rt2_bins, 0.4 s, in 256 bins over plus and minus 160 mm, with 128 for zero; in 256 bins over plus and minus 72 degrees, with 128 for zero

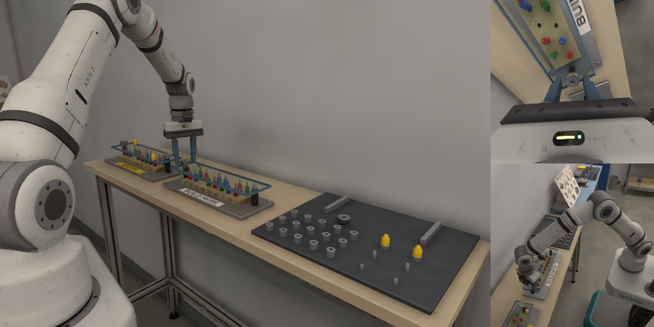R 515 409 77, 0 0 -100, -98 22 0, 40. Base. Camera 48 -515 373, 58 76 -29, 80 -61 -1

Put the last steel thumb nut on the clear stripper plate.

0 139 89 161 128 128 131 162 128 128 128
